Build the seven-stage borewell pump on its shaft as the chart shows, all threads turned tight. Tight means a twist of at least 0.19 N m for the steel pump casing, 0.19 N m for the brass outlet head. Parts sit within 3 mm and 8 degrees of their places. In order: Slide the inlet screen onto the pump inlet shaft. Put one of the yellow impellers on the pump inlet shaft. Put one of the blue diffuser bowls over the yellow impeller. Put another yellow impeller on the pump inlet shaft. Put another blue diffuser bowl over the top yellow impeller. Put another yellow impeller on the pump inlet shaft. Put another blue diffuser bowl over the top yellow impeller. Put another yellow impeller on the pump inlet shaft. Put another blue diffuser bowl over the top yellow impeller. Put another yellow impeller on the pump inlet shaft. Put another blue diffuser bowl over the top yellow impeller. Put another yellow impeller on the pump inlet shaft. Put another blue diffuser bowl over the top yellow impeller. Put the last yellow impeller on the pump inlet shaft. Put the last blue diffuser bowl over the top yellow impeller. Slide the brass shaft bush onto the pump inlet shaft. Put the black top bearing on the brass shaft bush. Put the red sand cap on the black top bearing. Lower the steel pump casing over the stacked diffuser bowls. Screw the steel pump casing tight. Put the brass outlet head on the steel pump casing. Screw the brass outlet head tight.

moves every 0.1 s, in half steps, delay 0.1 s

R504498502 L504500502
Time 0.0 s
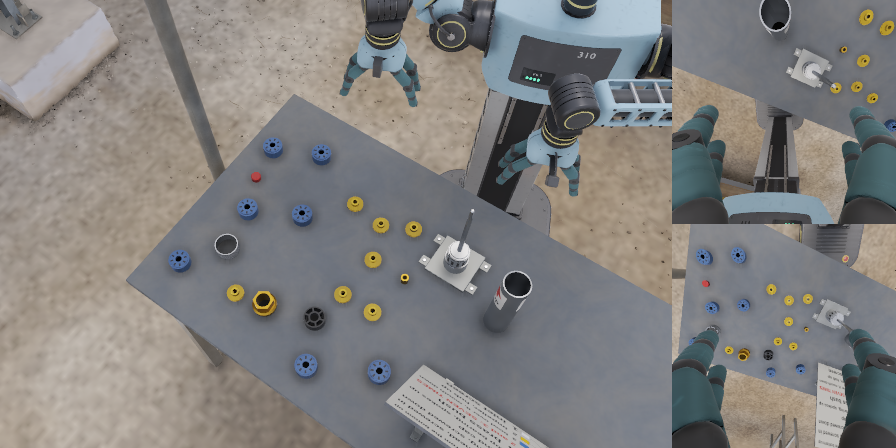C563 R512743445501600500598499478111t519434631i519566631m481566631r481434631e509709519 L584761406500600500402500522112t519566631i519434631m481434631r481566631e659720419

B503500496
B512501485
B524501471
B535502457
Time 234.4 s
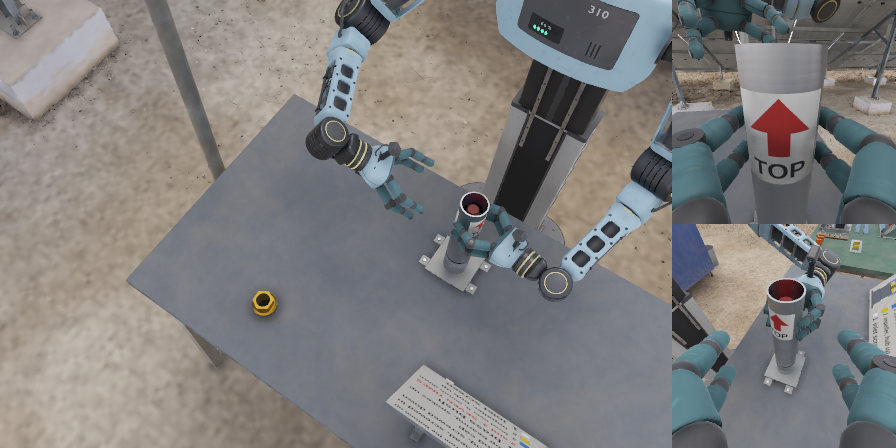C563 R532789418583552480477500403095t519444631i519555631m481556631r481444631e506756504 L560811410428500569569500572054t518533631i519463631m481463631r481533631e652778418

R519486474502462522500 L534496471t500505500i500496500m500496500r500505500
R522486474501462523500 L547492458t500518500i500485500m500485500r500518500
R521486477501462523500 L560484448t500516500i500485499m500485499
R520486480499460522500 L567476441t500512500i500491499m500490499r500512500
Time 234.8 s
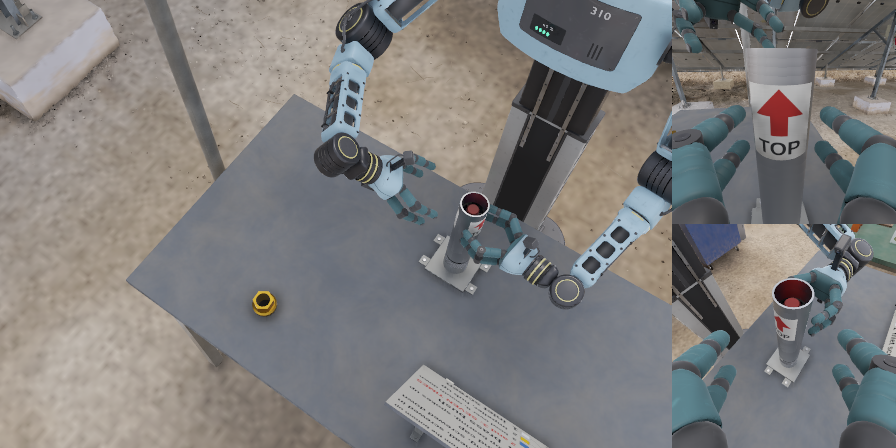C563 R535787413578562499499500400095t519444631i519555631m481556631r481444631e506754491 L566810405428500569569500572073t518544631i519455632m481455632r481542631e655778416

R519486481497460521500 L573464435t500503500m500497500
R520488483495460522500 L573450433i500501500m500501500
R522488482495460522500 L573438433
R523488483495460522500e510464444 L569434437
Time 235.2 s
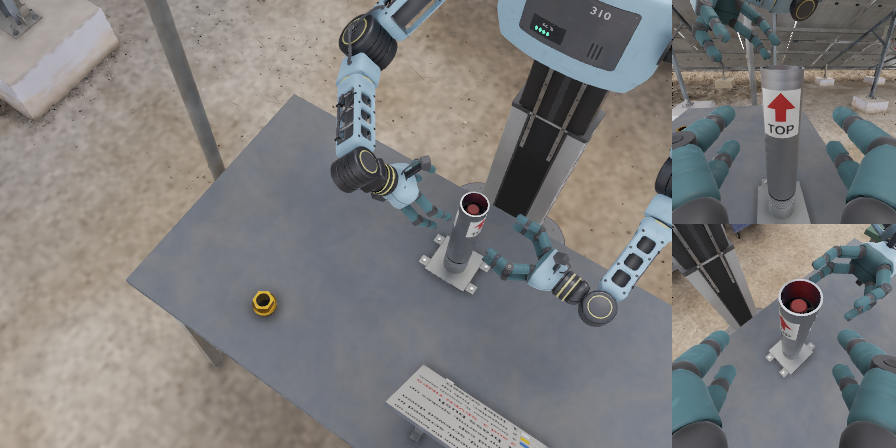C563 R537786411569571514520500402095t519444631i519555631m481556631r481444631e507750479 L577805395428500569569500572085t518551631i519449631m481448631r481550631e661776412

R525490487492460521500e504458450 L560442448
R522490491491462520500e501456457 L544454461
R521492492488462519500e503458460 L525472480
R522492493488462519500e507464462
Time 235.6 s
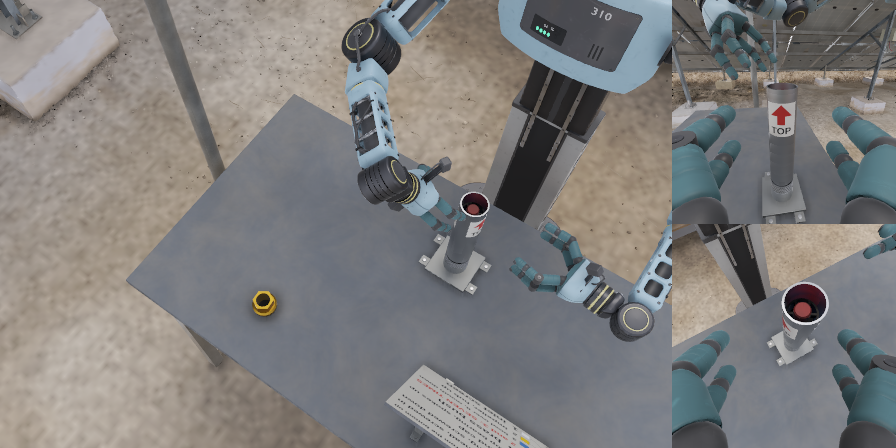C563 R541784408555579526543500410095t519444631i519555631m481556631r481444631e508743471 L587795384428500569569500572085t518550631i519449631m481449631r481550631e668773408

R522492493487460517500e508466467
R524492497487460517500e507466470
R524492497486460516500e509472473
R525494498484460515500e508478479
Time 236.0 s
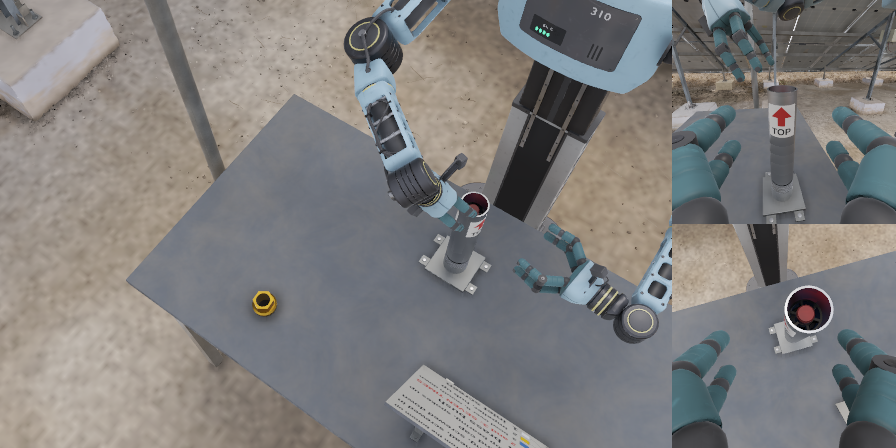C563 R545783406537588532565500424095t519444631i519555631m481556631r481444631e509737465 L589794383428500569569500572085t518550631i519449631m481449631r481550631e668773407

R524494501484460515500
R524496504482462513500
R524496504482462513500
R525496506481460512500
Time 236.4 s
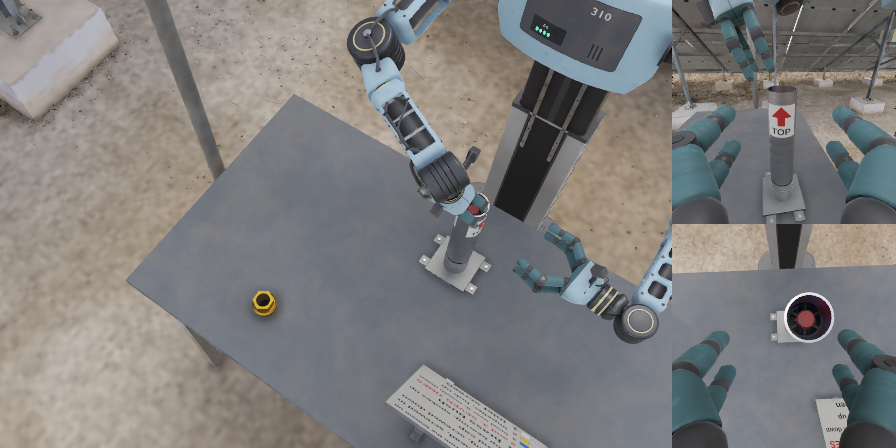C563 R549783406521593529581500442095t519444631i519555631m481556631r481444631e510734462 L589794383428500569569500572085t518550631i519449631m481449631r481550631e668773407

R526498507480460510500
R527498509481460507500
R527498509481462507500
R526498512480462506500
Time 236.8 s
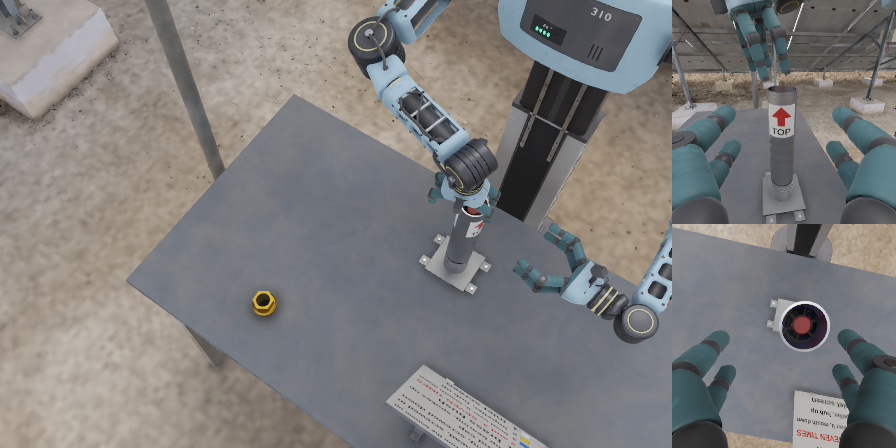C563 R553783406509597522593500463095t519444631i519555631m481556631r481444631e511733461 L589794383428500569569500572085t518550631i519449631m481449631r481550631e668773407

R525500513480460506500
R526500515479460504500
R526502515479460504500
R524502516479462501500
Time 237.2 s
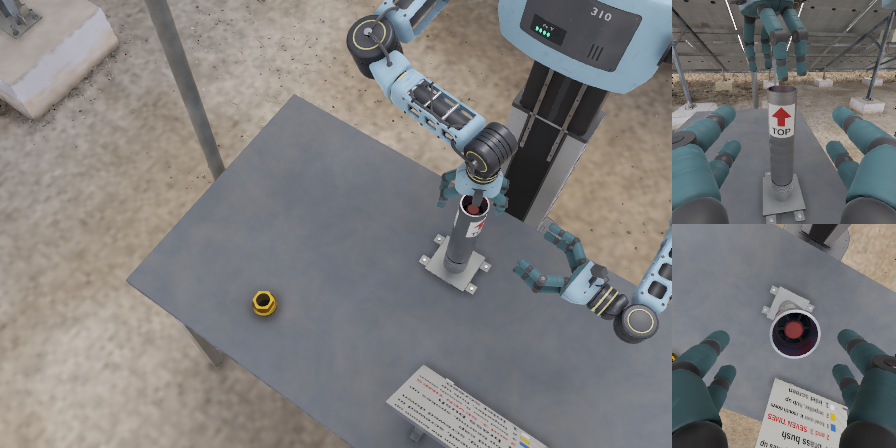C563 R557783408502599511599500486095t519444631i519555631m481556631r481444631e510733462 L589794383428500569569500572085t518550631i519449631m481449631r481550631e668773407

R520502513483468499500
R516500511487476499500
R510500508
R504500507496494500500
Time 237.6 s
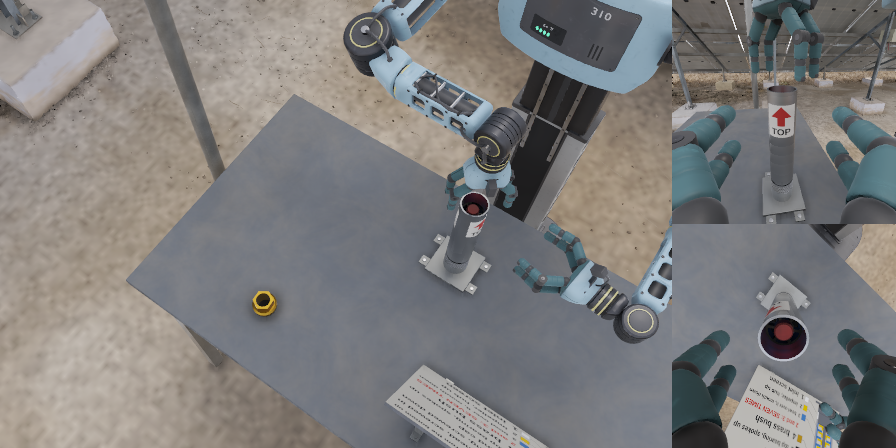C563 R561783409500600501600500505095t519444631i519555631m481556631r481444631e508733464 L589794383428500569569500572085t518550631i519449631m481449631r481550631e668773407

hold
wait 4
L499498503
R497498502 L498498504
hold
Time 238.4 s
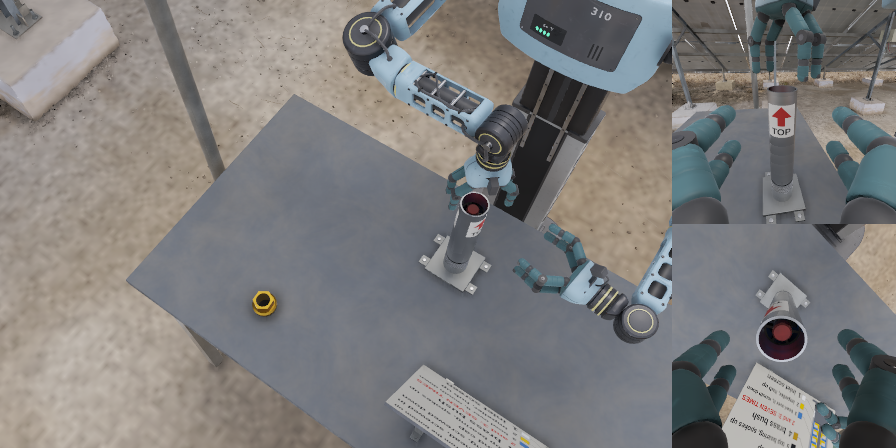C563 R561783409500600500600500506095t519444631i519555631m481556631r481444631e508733464 L589794383428500569569500572085t518550631i519449631m481449631r481550631e668773407

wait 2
R500500504
hold
R500510504t500512500i500489500m500488500r500512500
R499528503
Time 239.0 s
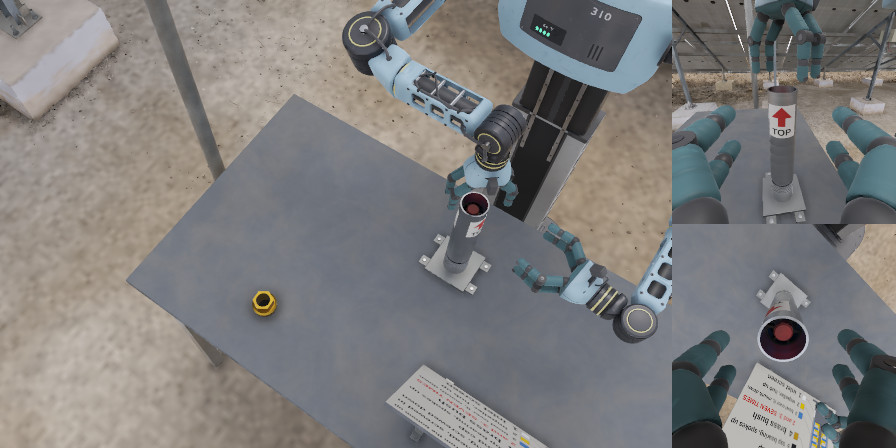C563 R561783409500600500600500506095t519444631i519555631m481556631r481444631e508733465 L588794383428500569569500572085t518550631i519449631m481449631r481550631e668773407

R498542504t500512500i500489500m500488500r500512500
R498546504t500512500i500489500m500488500r500512500
R498542504t500512500i500489500m500488500r500512500
R500534504t500512500i500489500m500488500r500512500
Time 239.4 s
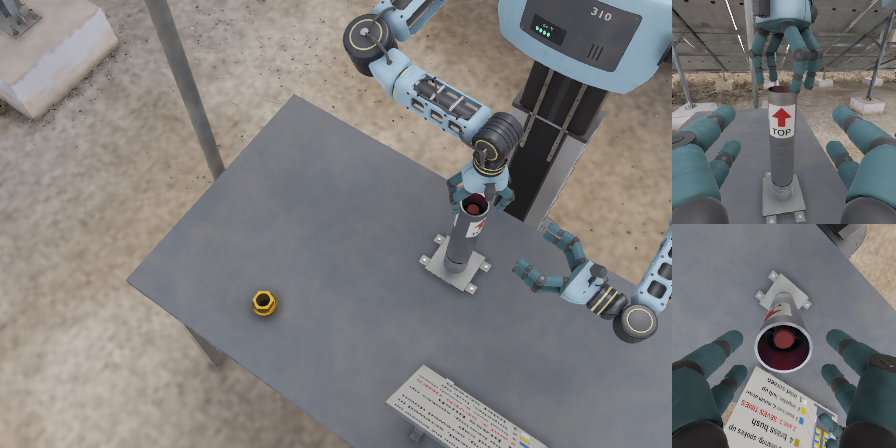C563 R560789409500600500600500506070t519458631i519544631m481543631r481457631e508736465 L588794383428500569569500572085t518550631i519449631m481449631r481550631e668773407

R500524504t500505500i500489500m500488500r500511500
Rt500505500i500495500m500495500r500505500
Rt500504500i500495500m500495500r500505500
Rt500503499i500496499m500495499r500505499
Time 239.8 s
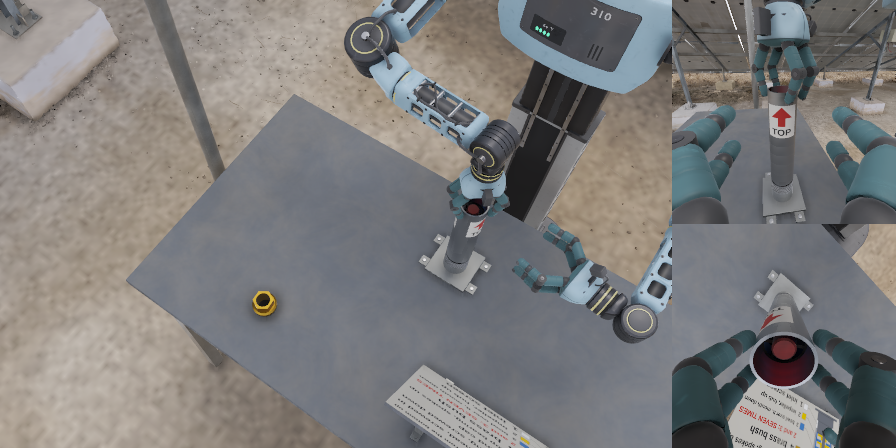C563 R560794410500600500600500506048t519468631i519532631m481532631r481468631e509738466 L588794383428500569569500572085t518550631i519449631m481449631r481550631e668773407

R500500504500508500500t500508498i500486497m500485497r500515497
R500500504500524500500t500514496i500477493m500476493r500523493
R499500503500552500500t500516496i500476493m500473492r500526492
R499500503500584500500e504510502
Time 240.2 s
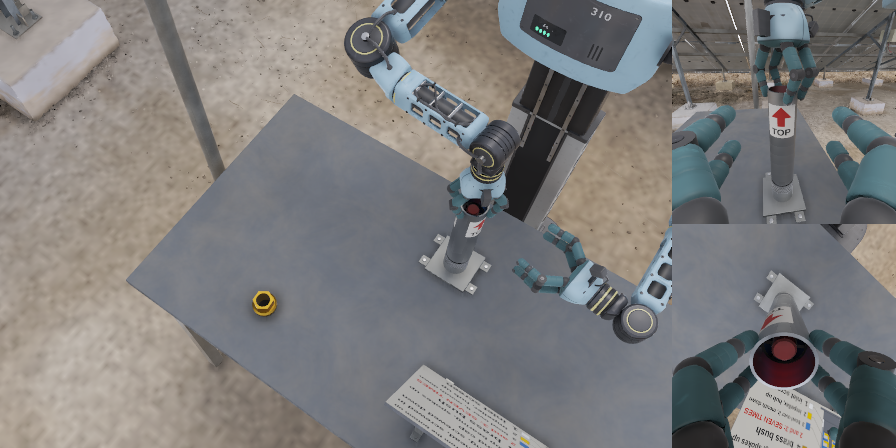C563 R560794410500600500600500498042t519471630i519529631m481530631r481470631e509738466 L588794383428500569569500572085t518550631i519449631m481449631r481550631e668773407

R499500503500608500500m500475493r500524493
R499500503499620498500t500514497i500478494m500476493
R499500503499626498500t500513497i500479494m500477493r500523493
R499500503500626500500r500522494
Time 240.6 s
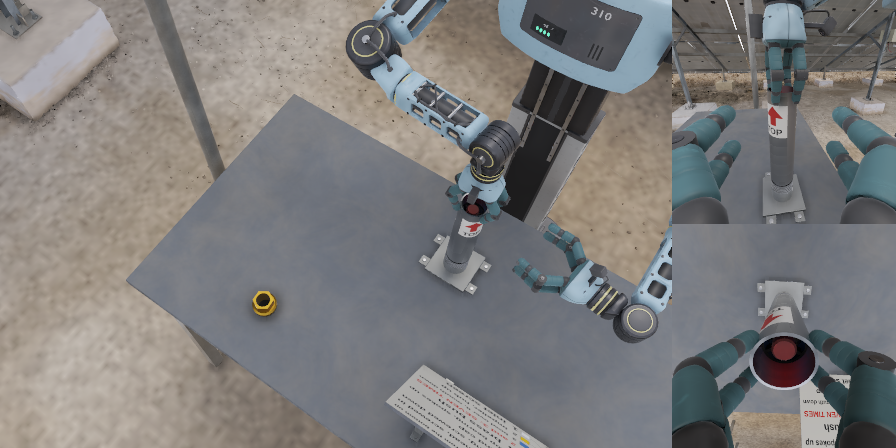C563 R560794410500600500580500439042t519471630i519529631m481530631r481471631e509741467 L588794383428500569569500572085t518550631i519449631m481449631r481550631e668773407

R500500504500626500500i500480494m500478494
R500500504500626500500t499512497i500480495
R499500503500626500500e513524509
R499500503500626500500
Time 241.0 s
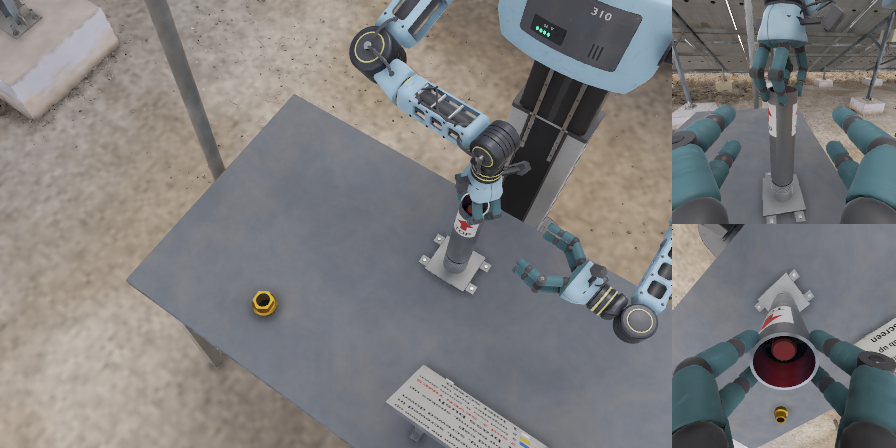C563 R561794409500600500516500401042t519471630i519529631m481530631r481471631e512746468 L588794383428500569569500572085t518550631i519449631m481449631r481550631e668773407

R499500503500626500500
R500500504497626499500
R498500504498626501500
R498500504500626500500e509516504
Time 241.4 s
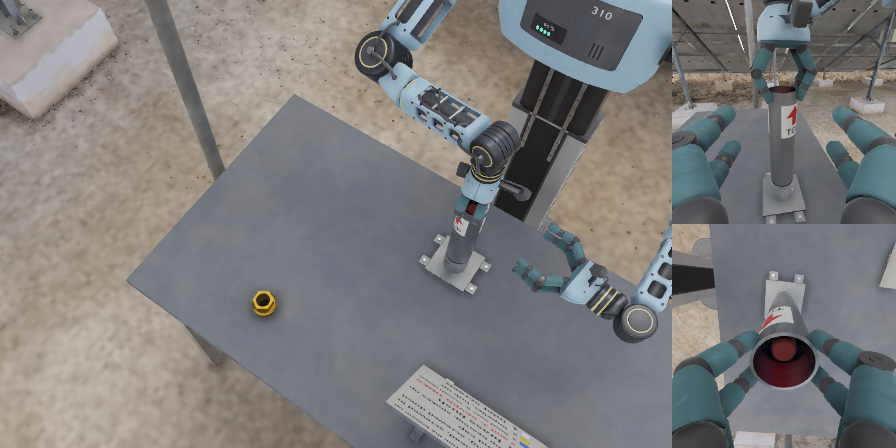C563 R561795409500600500444500417042t519471630i519529631m481530631r481471631e515751470 L588794383428500569569500572085t518550631i519449631m481449631r481550631e668773407

R499500503500628500500e503506501
R499500506500628500500e496496498
R499500506498626501500
R500500504498626501500e512514504
